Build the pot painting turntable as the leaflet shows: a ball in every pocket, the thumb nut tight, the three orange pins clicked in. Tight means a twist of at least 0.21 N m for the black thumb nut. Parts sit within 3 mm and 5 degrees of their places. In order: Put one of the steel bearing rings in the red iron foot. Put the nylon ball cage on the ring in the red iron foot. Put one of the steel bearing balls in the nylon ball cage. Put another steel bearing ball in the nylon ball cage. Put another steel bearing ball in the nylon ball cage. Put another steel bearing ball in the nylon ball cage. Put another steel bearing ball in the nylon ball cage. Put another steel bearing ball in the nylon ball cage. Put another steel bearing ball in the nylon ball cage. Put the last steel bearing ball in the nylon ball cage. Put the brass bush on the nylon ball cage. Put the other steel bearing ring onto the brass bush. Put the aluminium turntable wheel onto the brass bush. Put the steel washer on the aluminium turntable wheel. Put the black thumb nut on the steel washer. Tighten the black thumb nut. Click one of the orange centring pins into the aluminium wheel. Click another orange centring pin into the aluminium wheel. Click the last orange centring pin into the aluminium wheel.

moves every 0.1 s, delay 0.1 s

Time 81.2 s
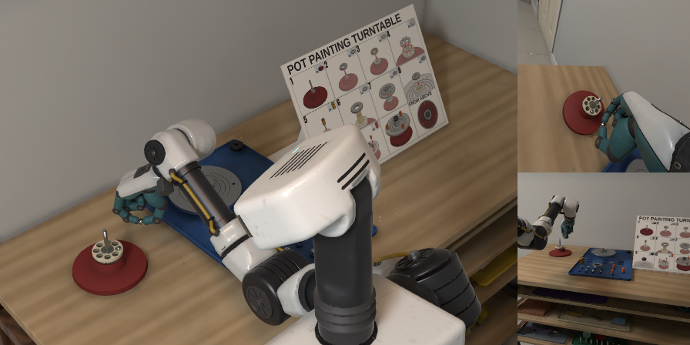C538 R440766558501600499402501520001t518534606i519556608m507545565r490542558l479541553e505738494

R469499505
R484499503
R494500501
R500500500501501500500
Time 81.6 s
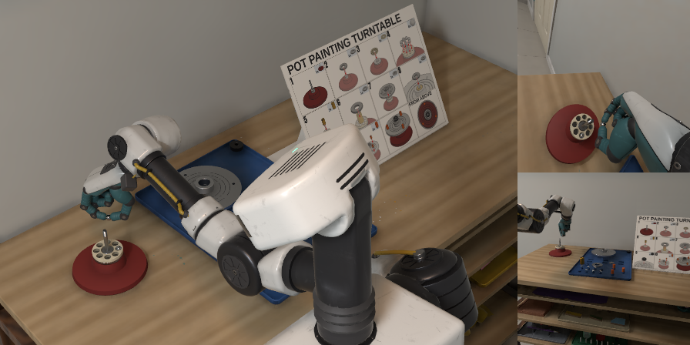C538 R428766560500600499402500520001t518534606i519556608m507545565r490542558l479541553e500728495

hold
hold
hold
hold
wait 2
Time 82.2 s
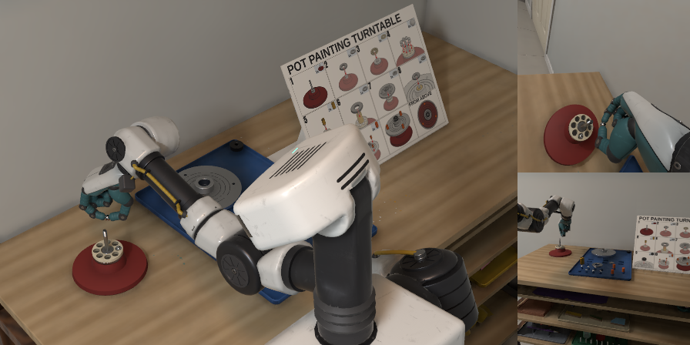C538 R428767561500600500402500521001t518534606i519556608m507545565r490542558l479541553e500729495

hold
R504509498
R507520498
R506529498
R503528499
R501525498
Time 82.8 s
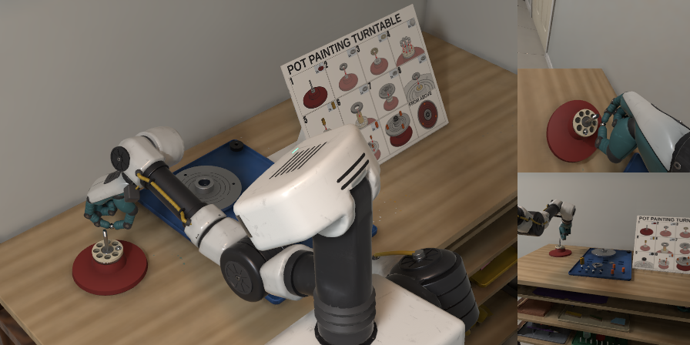C538 R430775561500600500402500521001t518534606i519556608m507545565r490542558l479541553e502733494

R500519498
R500510498
hold
hold
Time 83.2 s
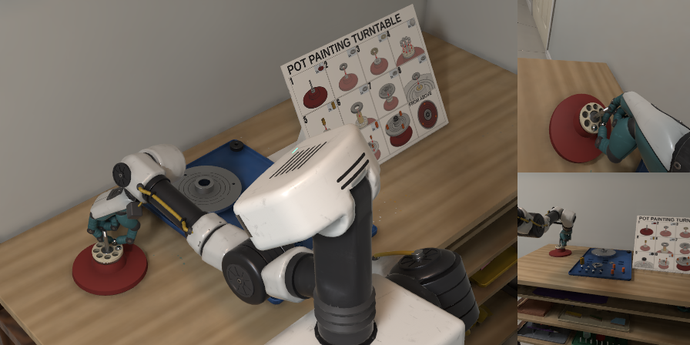C538 R430782560500600500402500521001t518534606i519556608m507545565r490542558l479541553e502733494

Rt501503499i500497499
Rt500501500i500499500
Rt500499500i500501500
Rt500497500i500503500
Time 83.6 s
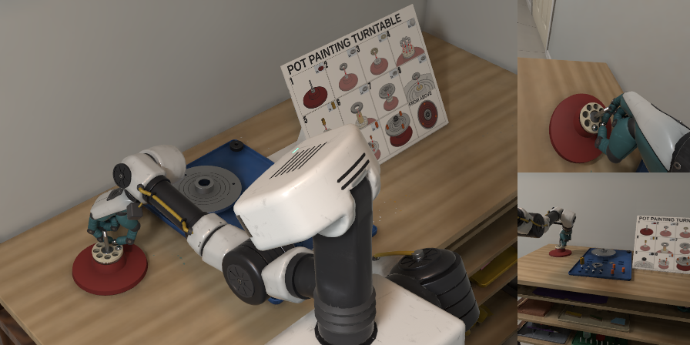C538 R430782560500600500402500521002t518533607i519556608m507545565r490542558l479541553e502733494

Rt500495500i500505500
Rt500492501i499510499m500499504r500500502l500499502
Rt499497500i498510500m500500506r500500504
Rt500500499m500500506r500499504l501498503
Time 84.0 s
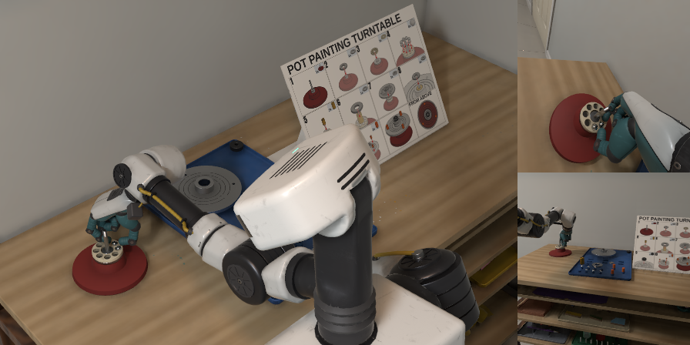C538 R430782561500600500402500521011t518527607i519563608m507544567r490542559l479540554e502733494

Ri499501500m500500505r500500503l501498503
Ri500498500m500499504r500500502
R501498498t500501500r500500502l500500502
R504498496r500500502
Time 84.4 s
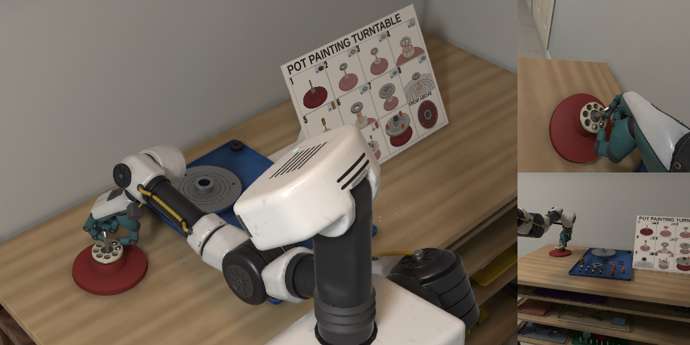C538 R430782560500600500402500521011t518528606i517566608m507543573r490541563l479538557e502733494

R509498494
R512498493r500499501l500500501
R513498493r500499501
R512498493
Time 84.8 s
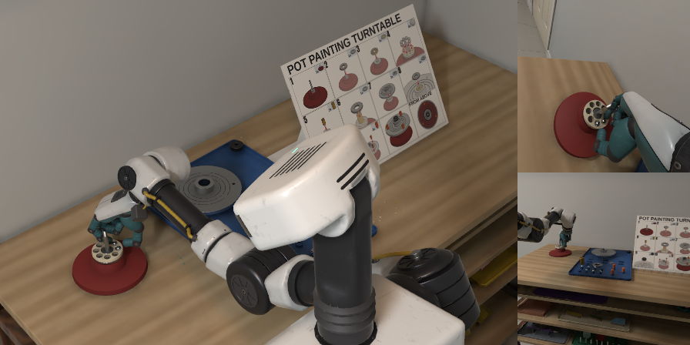C538 R434782559500600500402500521010t518529606i517565608m507543574r490541565l479538559e505740492

R511497493l500501501
R507486495r500500501
R504473497
R508458498
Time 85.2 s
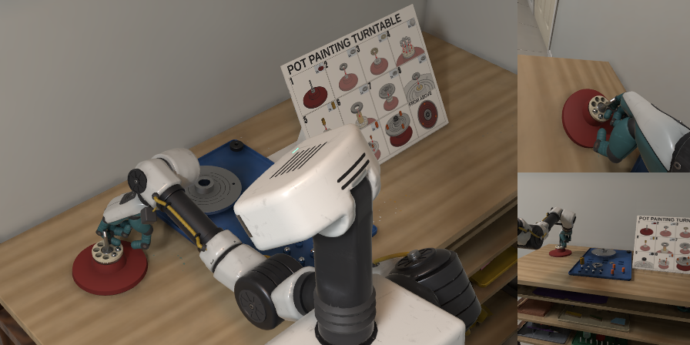C538 R437778557500600500402500521010t518529606i517565608m507543574r490540566l478539560e507743491

R516451497
R532455497500498500500
R545466496500496500500
R556481496500495500500
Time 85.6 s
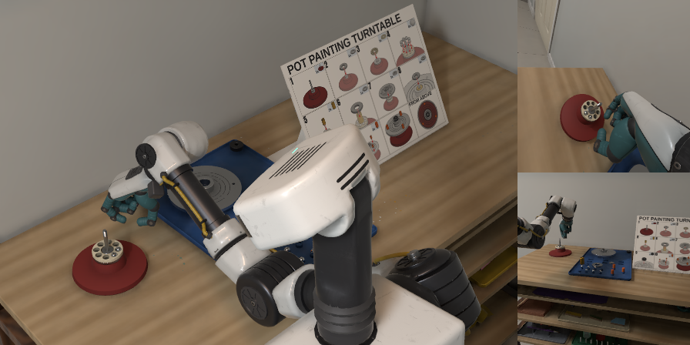C538 R448762556500600501402500519010t518529606i517565608m507543574r490540566l478539560e511745493

R559491495500495500500
R561498495499495499500
R561499495499495499500
R562499496499496499500
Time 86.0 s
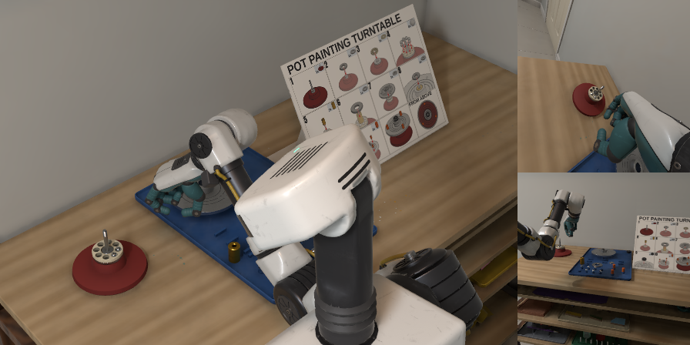C538 R468760555500600501401500513010t518529606i517565608m507543574r490540566l478539560e530754498

R562499496499496500500
R561499495499496500500
R561499495499495500500
R559499495499495500500
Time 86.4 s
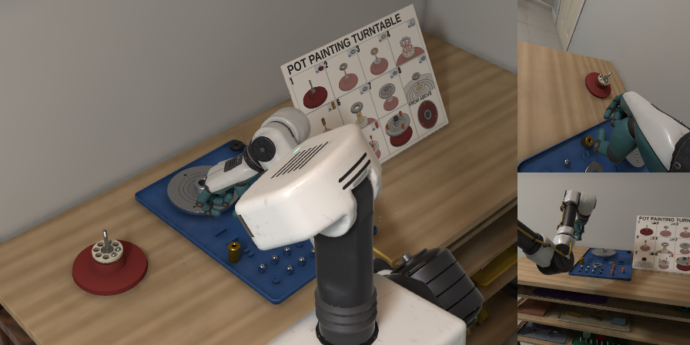C538 R492760554500600501400500508010t518529606i517565608m507543574r490540566l478539560e562755503

R556499496499496500500
R545498496499497500500
R534498496499498500500
R519498497
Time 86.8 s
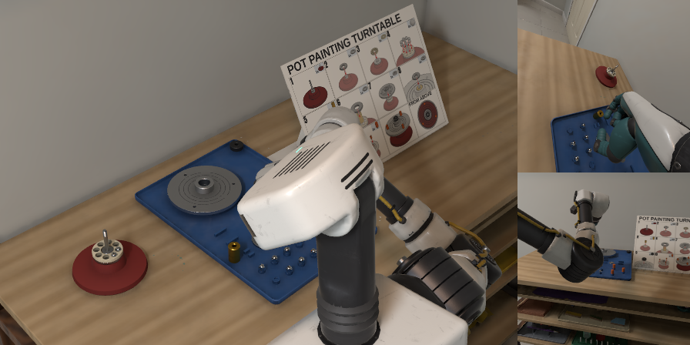C538 R513760553500600501400500502010t518529606i517565608m507543574r490540566l478539560e593740505

R507498499500499500500
R500498499
hold
hold
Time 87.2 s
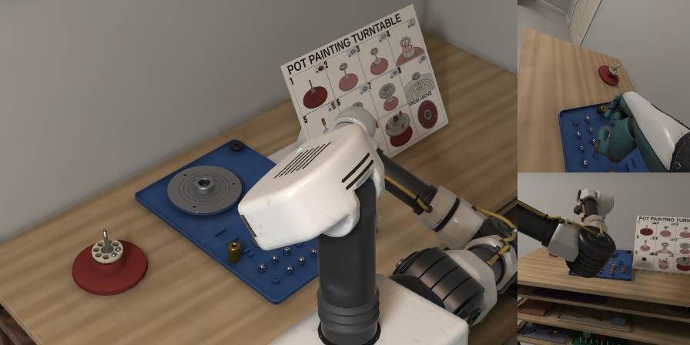C538 R515760552500600500400500501010t518529606i517565608m507543574r490540566l478539560e596737505

hold
hold
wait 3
R500511499
R500525499
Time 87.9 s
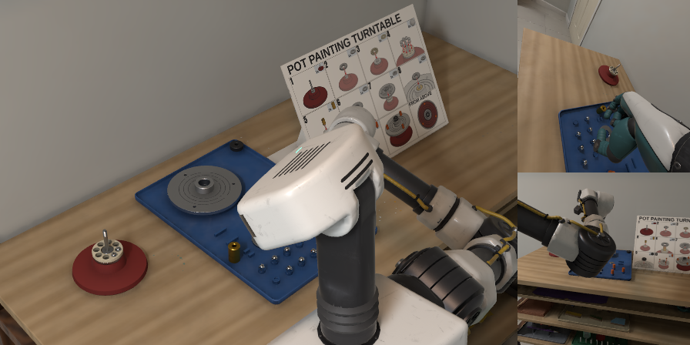C538 R515760552500600500400500501010t518529606i517565608m507543574r490540566l478539560e596737504

R500542498
R499550498
R499548498
R499541499500500500500
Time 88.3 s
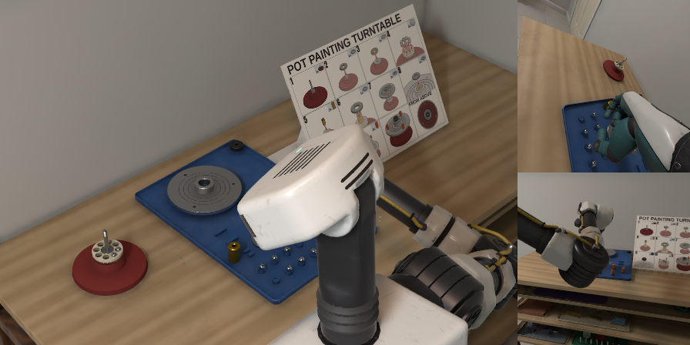C538 R515777552500600500400500501010t518529606i517565608m507543574r490540566l478539560e593748498

R500532499
R500525498
R500519498
R500513499
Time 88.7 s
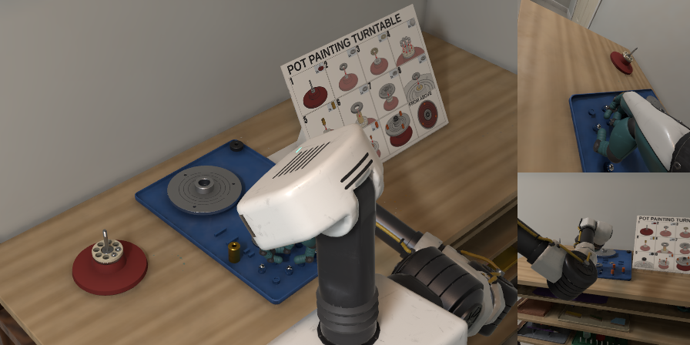C538 R515791552500600500400500501010t518529606i517565608m507543574r490540566l478539560e590754494

R500506499
hold
hold
R500498499
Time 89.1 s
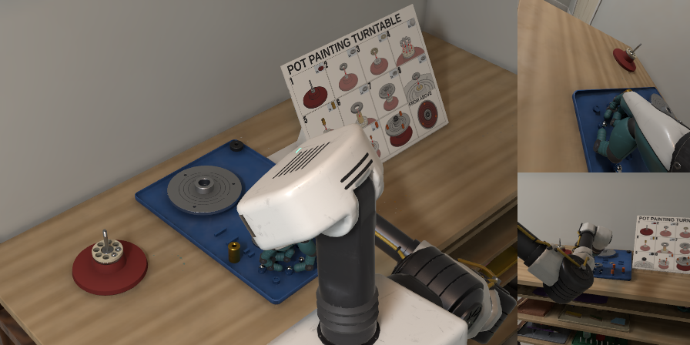C538 R515793552500600500400500501010t518529606i517565608m507543574r490540566l478539560e589755494

hold
Rt500505500i501495500
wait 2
Ri500495500
Rt500497500i500495500
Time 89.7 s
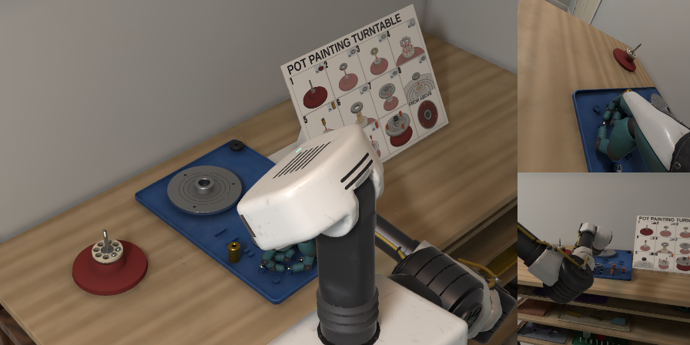C538 R515793552500600500400500501003t518533607i518560608m507543574r490540566l478539560e589755494

Ri500495500
Rt500499499i500499499
Rt500504499i500498498m500500498r500500498l500500498
Rm500500497r500500497l501500497
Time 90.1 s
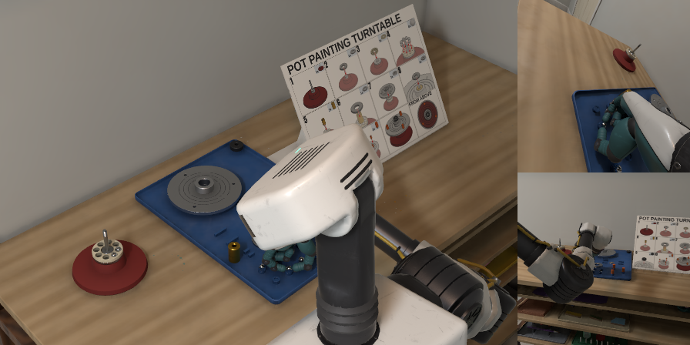C538 R515793552500600500400500501004t517531606i518558608m507543574r490540566l478539560e589755494

Ri500497498m500500497
Ri501496498m500500497r500500497l501501497
Rm500500497r500500497
Rm500500497l500500498
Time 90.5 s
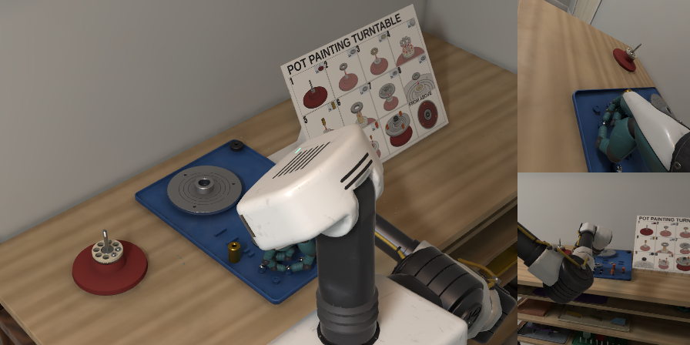C538 R515793552500600500400500501002t517534606i518558608m507543570r490540562l479540556e589755494

Rm500500497r500500497l500500498
Rm500500497l500500498
R500496499m500501498r500501498
R500486499
